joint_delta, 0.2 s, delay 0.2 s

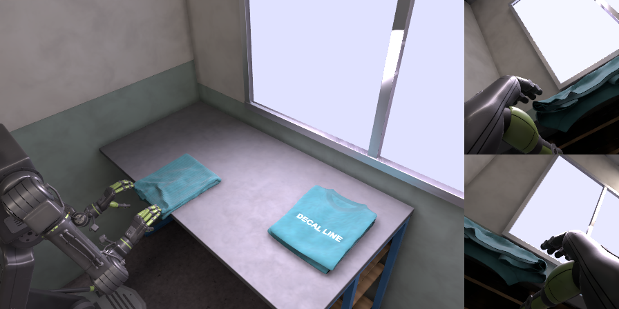R joints 16 31 -88 83 -92 -82 133, 397 -106 1, 91 14 -40, 40 0 91, 92, tips 15 -7 125, 21 101 126, 4 100 126, -13 101 122, -27 98 106. L joints 1 26 -64 82 -109 -66 135, 400 96 -4, 90 -14 -41, -42 2 -91, 92, tips 15 7 124, 21 -101 125, 4 -101 126, -13 -101 122, -28 -100 105. Torso joints 462. Base. Camera 13 -1119 1061, 51 62 -60, 73 -68 -7

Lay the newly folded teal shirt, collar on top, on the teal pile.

R522490512477513525513499t500500500i500500500m501500500r500500500l500502499 L529489507476511521510499t500500500i500500500m500500500r500500500l500500500
